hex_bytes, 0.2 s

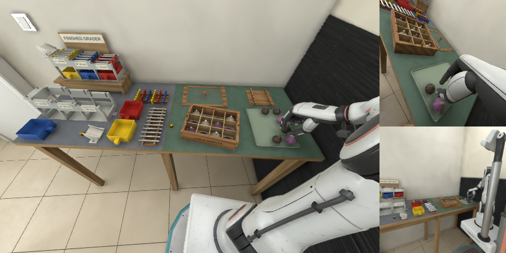R 463 523 407, -4 100 7, -51 -8 86, 4, tips 21 48 176, 22 85 179, 9 61 106, -14 57 94, -30 56 85. Base. Camera 614, 0 77 64, 100 0 0

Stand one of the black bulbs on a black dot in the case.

84C81B863800800800F81800800800800800800800800800800800800800800800800800800
